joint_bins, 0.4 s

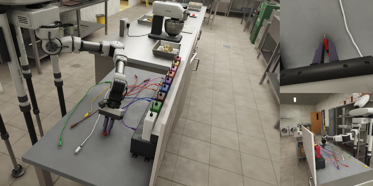R joints -40 83 98 109 86 58 29, 682 -231 16, -4 -49 -87, -100 7 0, 13. Torso joints 666. Base. Camera 1002 -885 717, -22 81 -55, 95 31 9

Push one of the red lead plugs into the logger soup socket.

127 130 126 129 126 129 128 0 128 128 128 128
